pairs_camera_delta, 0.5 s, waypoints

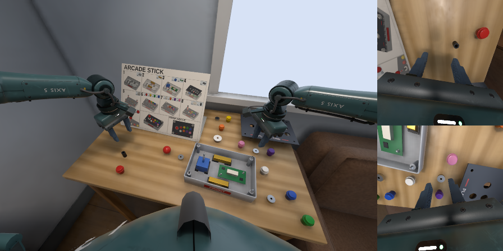R 275 56 557, -1 73 69, -16 -68 72, 37. L -268 32 577, 0 72 69, -52 59 -62, 54. Base. Camera 513, 0 -72 -69

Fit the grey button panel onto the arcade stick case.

R: position x=+95 y=-57 z=+110 rotation rx=+0.6 ry=-18.4 rz=-18.2 | L: position x=+0 y=+0 z=+0 | base forward=+0 left=+0 turn_left=+0.0
